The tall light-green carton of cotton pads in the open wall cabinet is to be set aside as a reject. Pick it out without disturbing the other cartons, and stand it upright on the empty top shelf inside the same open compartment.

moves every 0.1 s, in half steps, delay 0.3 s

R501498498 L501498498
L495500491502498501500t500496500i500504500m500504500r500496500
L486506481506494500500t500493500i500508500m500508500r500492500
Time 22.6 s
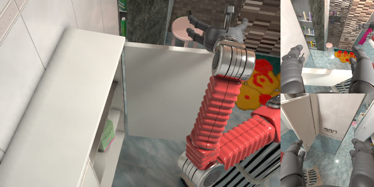C557 R649668471413548493487491599126t518426647i518574647m482574647r482426647e739703509 L558642396510543590599498490126t518574647i518426647m482426647r482574647e546692311

L474516468510488502500t500490500i500510500m500510500r500490500
L459526453514480503500t500490500i500510500m500510500r500490500
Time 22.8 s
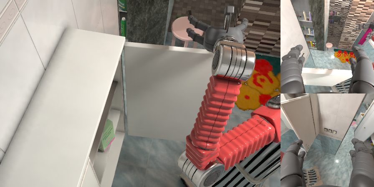C557 R649668471413548493487491599126t518426647i518574647m482574647r482426647e739703509 L558642396510543590599498490126t518574647i518426647m482426647r482574647e546692311

L448538442516474504500t500491500i500510500m500510500r500490500
L441550437517472505500t500494500i500504500m500504500r500496500e489588565
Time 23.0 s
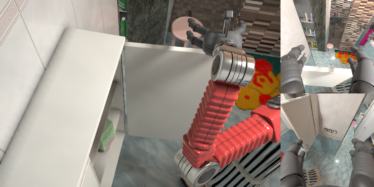C557 R649668471413548493487490599126t518426647i518574647m482574647r482426647e739703509 L555644392506539592600499494117t518567647i518434647m482434647r482566647e542700319

L439562438517470505500t500496500i500504500m500504500r500496500e506594537
L439572443516470504500t500502501i500507501m500507501r500493501e522600515
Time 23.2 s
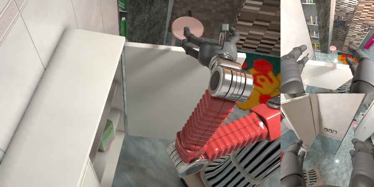C557 R649668471413548493487491599126t518426647i518574647m482574647r482426647e739703509 L549648386497533594600500503104t518560647i518440647m482440647r482560647e538709328

L444574451511472505500t500492501i500521500m500521500r500479500e532598500
L445582456510472506500t500501500i500500499m500500499r500500499e544604492
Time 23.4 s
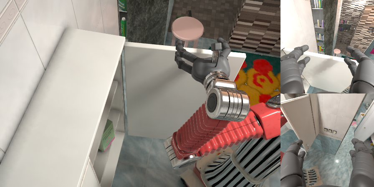C557 R649668471413548493487491599126t518426647i518574647m482574647r482426647e739703509 L544652381489527596599501511099t518557647i518442647m482442647r482558647e538714331

L448582464509474506500t500500499i500497499m500497499r500503499e555606486
L449586466507474505500t500502498i500490499m500490499r500510499e568606480
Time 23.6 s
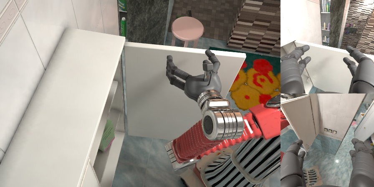C557 R649668471413548493487491599126t518426647i518574647m482574647r482426647e739703509 L537660375479521595598501522096t518558648i518446647m482446647r482554647e540724334

L452588470505476504500t500500499e583602476
L456592471505476504500i500497500m500497500r500503500e598600473
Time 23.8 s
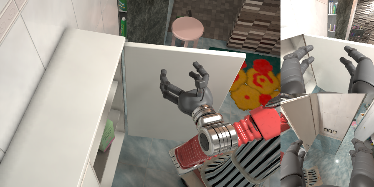C557 R649668471413548493487491599126t518426647i518574647m482574647r482426647e739703509 L529672370467516593594503534091t518556647i518449647m482449647r482551647e548742333

L457592474506476502500e595590489
L458594476506476502500
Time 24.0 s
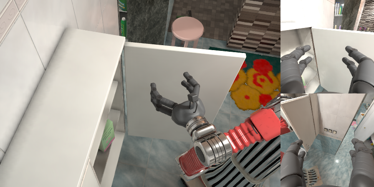C557 R649668471413548493487491599126t518426647i518574647m482574647r482426647e739703509 L524681367458513590591503542094t518556646i518446646m482446646r482554646e557753330

L456594480504478502500
R499498502 L457594484502478501500
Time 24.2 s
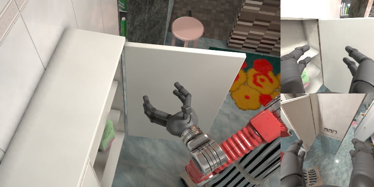C557 R649668471413548493487490599126t518426647i518574647m482574647r482426647e739703509 L519692364450511586587503550095t518556646i518445647m482445647r482555647e567763329

L459594485502478501500
L461596484500478500500
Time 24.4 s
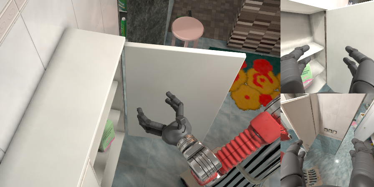C557 R649668471413548493487490599126t518426647i518574647m482574647r482426647e739703509 L515699362444509583583503556096t518556646i518444647m482444647r482556647e572767331

L460596482501478498500e563538552
L461594484501478498500e554530552
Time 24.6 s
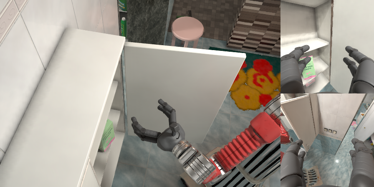C557 R649668471413548493487491599126t518426647i518574647m482574647r482426647e739703509 L509712360436508577577503564096t518556646i518444647m482444647r482556647e583777338

L459596485500478496500e551524551
L460590486498478495500e545518544
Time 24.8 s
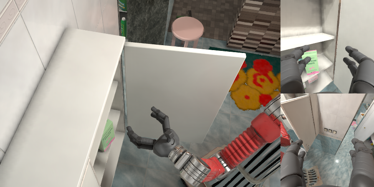C557 R649668471413548493487491599126t518426647i518574647m482574647r482426647e739703509 L506720358432508573573503568096t518556646i518444647m482444647r482556647e587779340

L466582484498478495500e536512539
L467576485499480493500e529510534
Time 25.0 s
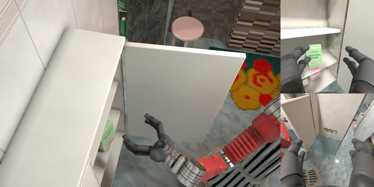C557 R649668471413548493487490599126t518426647i518574647m482574647r482426647e739703509 L501731356426508567567502574096t518556646i518444647m482444647r482556647e593782346

L473562487498484495500e519506527
L480542490500488496500
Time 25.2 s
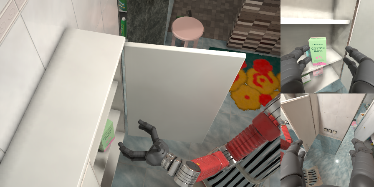C557 R649668471413548493487491599126t518426647i518574647m482574647r482426647e739703509 L496743354420511559560501580096t518556646i518444647m482444647r482556647e599785353

L490524494499492497500
L496508498
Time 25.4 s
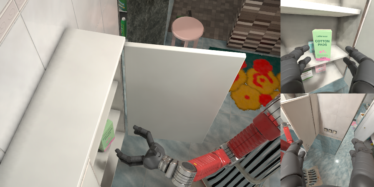C557 R649668471413548493487490599126t518426647i518574647m482574647r482426647e739703509 L493750352417513554555501584096t518556646i518444647m482444647r482556647e601785356

hold
hold
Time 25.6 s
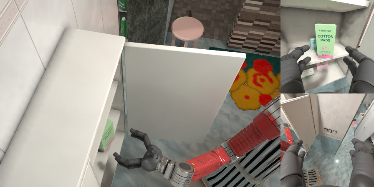C557 R649668471413548493487491599126t518426647i518574647m482574647r482426647e739703509 L491753352416514552553500585096t518556646i518444647m482444647r482556647e602786357

hold
hold
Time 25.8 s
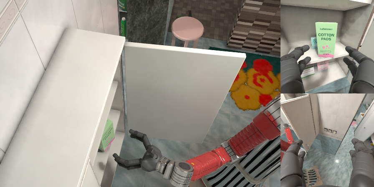C557 R649668471413548493487491599126t518426647i518574647m482574647r482426647e739703509 L491754352415514551552501585096t518556646i518444647m482444647r482556647e602786357

L501496498
L502494496
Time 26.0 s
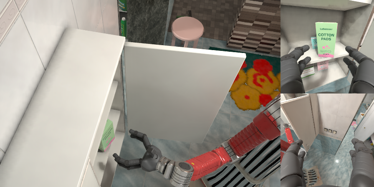C557 R649668471413548493487491599126t518426647i518574647m482574647r482426647e739703509 L491754352415514551552500585096t518556646i518444647m482444647r482556647e602786357

hold
hold
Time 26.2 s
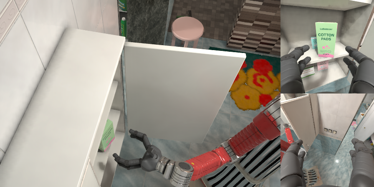C557 R649668471413548493487491599126t518426647i518574647m482574647r482426647e739703509 L491754352415514551552500585096t518556646i518444647m482444647r482556647e602786357

L497498501
L490498504
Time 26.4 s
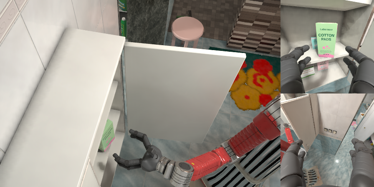C557 R649668471413548493487491599126t518426647i518574647m482574647r482426647e739703509 L491753351415514551552500585096t518556646i518444647m482444647r482556647e602786357

L478498511
L465500518
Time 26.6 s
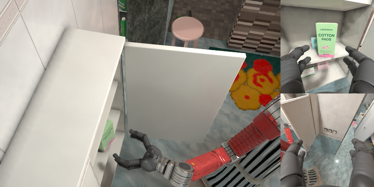C557 R649668471413548493487491599126t518426647i518574647m482574647r482426647e739703509 L491753351415514551552500585096t518556646i518444647m482444647r482556647e602786357

L454500522503500499500e468490515
L453500526e465488518
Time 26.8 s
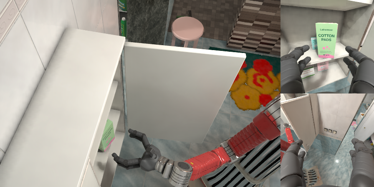C557 R649668471412548493487491599126t518426647i518574647m482574647r482426647e739703509 L489753353415514552552500585096t518556646i518444647m482444647r482556647e600785357

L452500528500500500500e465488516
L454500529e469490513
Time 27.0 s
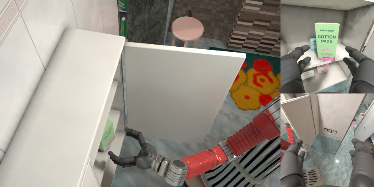C557 R649668471413548493487491599126t518426647i518574647m482574647r482426647e739703509 L485754354415514552552500585096t518556646i518444647m482444647r482556647e599785358

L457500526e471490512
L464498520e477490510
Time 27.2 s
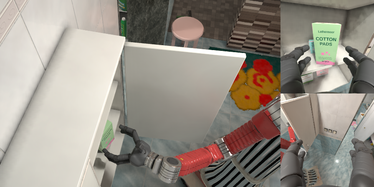C557 R649668471413548493487491599126t518426647i518574647m482574647r482426647e739703509 L478754358416514552552499585096t518556646i518444647m482444647r482556647e593783360

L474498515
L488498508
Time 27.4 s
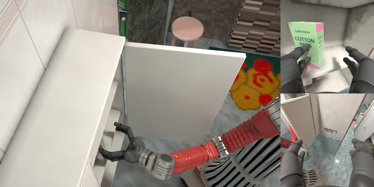C557 R649668471412548493487491599126t518426647i518574647m482574647r482426647e739703509 L475754360416514552552500585096t518556646i518444647m482444647r482556647e592782361

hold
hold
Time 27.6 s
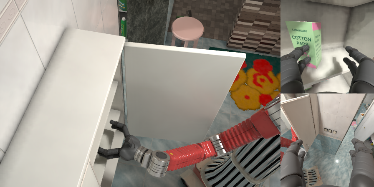C557 R649668471413548493487491599126t518426647i518574647m482574647r482426647e739703509 L471754362416514552552500585096t518556646i518444647m482444647r482556647e589781362

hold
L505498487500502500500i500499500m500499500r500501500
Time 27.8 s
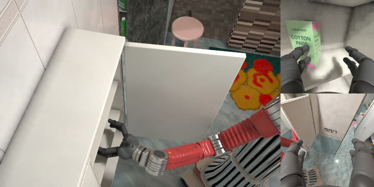C557 R649668471413548493487491599126t518426647i518574647m482574647r482426647e739703509 L470754363416514552552500585096t518556646i518444647m482444647r482556647e588781362

L508498471500506500500t500502500i500498500m500498500r500502500
L496496451500510500500
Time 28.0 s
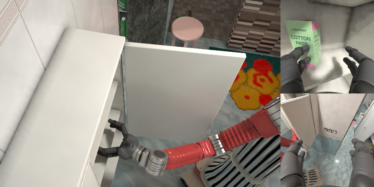C557 R649668471413548493487491599126t518426647i518574647m482574647r482426647e739703509 L470754363416514552552500585096t518556646i518444647m482444647r482556647e588781362

L478498437500512500500e463484444
L464498435500512500500m500499500r500501500e452474444
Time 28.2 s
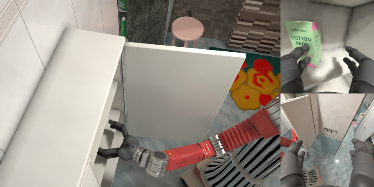C557 R649668471413548493487491599126t518426647i518574647m482574647r482426647e739703509 L471754361417514553554500584097t518556646i518443647m482444647r482556647e588781359

L457500446500512500500e450468447
L457498472500510500500e453470461
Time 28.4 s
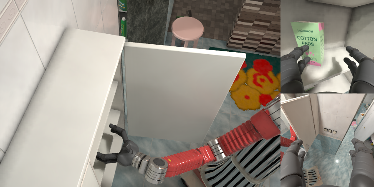C557 R649668471412548493487491599126t518426647i518574647m482574647r482426647e739703509 L469754354419514557558500582099t518558646i518443647m482443647r482557647e584779353

L460496499500508500500e462474482
L463496517500506500500e468478498
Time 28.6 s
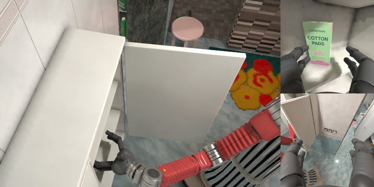C557 R649668471413548493487491599126t518426647i518574647m482574647r482426647e739703509 L464755348422514561561500579099t518558646i518442647m482442647r482558647e578776347

L465496527498504499500e474482505
L470500527498502499500e478488506
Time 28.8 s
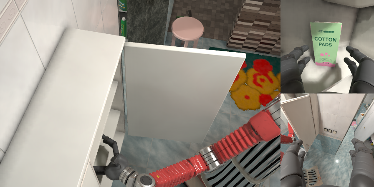C557 R649668471412548493487490599126t518426647i518574647m482574647r482426647e739703509 L461755347423514563563500577099t518558646i518442647m482442647r482558647e576774346

L476498521500502500500e483490506
L489498511
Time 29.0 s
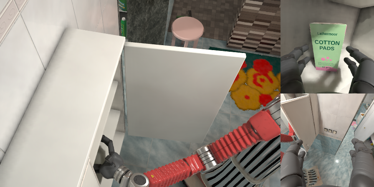C557 R649668471412548493487491599126t518426647i518574647m482574647r482426647e739703509 L457755350425514565565500576099t518558646i518442647m482442647r482558647e572772345

hold
hold
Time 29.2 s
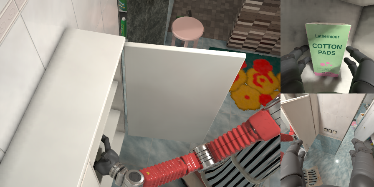C557 R649668471413548493487491599126t518426647i518574647m482574647r482426647e739703509 L453755353426514565566500575099t518558646i518442647m482442647r482558647e569770346

hold
Lt500497500i500502500m500502500r500498500
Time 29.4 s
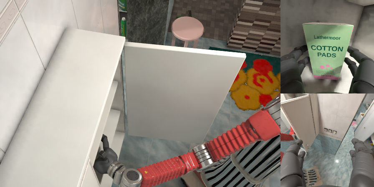C557 R649668471413548493487491599126t518426647i518574647m482574647r482426647e739703509 L453755354426514566566500575099t518558646i518442647m482442647r482558647e569769346

Lt500494500i500505500m500505500r500495500
Li500505500
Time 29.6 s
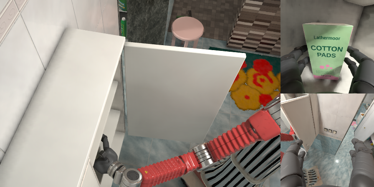C557 R649668471413548493487491599126t518426647i518574647m482574647r482426647e739703509 L453754354426514565566500575099t518558646i518442647m482442647r482558647e569769346

Li500505500m500505500r500495500
Li500505500m500505500r500495500
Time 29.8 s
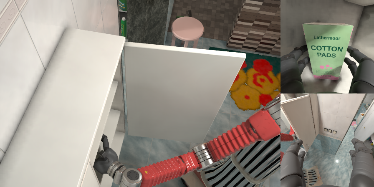C557 R649668471413548493487491599126t518426647i518574647m482574647r482426647e739703509 L453755354426514565566500575097t518556646i518443647m482443647r482557647e569770346

Lt500499500i500505500m500505500r500495500
Lt500498500i500505500m500505500r500495500
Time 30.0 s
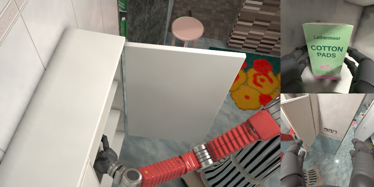C557 R649668471413548493487491599126t518426647i518574647m482574647r482426647e739703509 L453755354426514565566500575089t518552646i518447647m482447647r482553647e569770346

Lt500497500i500505500m500505500r500495500
Lt500496500i500505500m500505500r500495500
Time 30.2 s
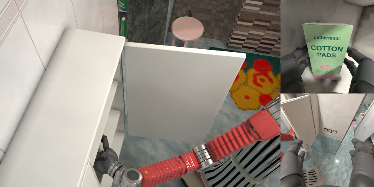C557 R649668471413548493487491599126t518426647i518574647m482574647r482426647e739703509 L453755354426514565566500575086t518552646i518450646m482450647r482551647e569770346

Lt500496500i500505500m500505500r500495500
Lt500496500i500505500m500505500r500495500
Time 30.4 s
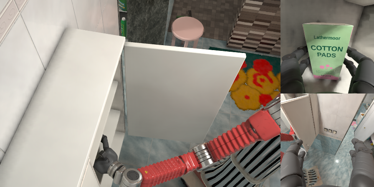C557 R649668471413548493487491599126t518426647i518574647m482574647r482426647e739703509 L453755354426514565566500575082t518551646i518453646m482452647r482548647e569770346

Lt500496500i500501500m500501500r500499500
Lt500496500m500499500
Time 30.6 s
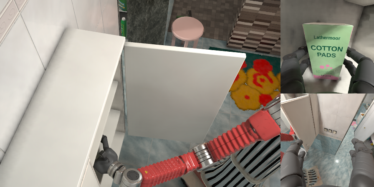C557 R649668471413548493487491599126t518426647i518574647m482574647r482426647e739703509 L453755354426514565566500575077t518548646i518455646m482455647r482545647e569770346

Lt500499500
Lt500495500i500509500m500509500r500491500
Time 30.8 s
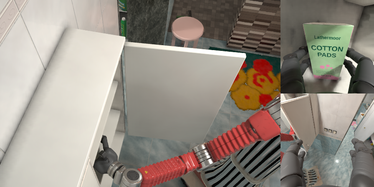C557 R649668471413548493487491599126t518426647i518574647m482574647r482426647e739703509 L453755354426514565566500575074t518546646i518456647m482456647r482545647e569770346

Lt500490499i500518498m500518498r500483498
L501496498t500485499i500524497m500523497r500477497
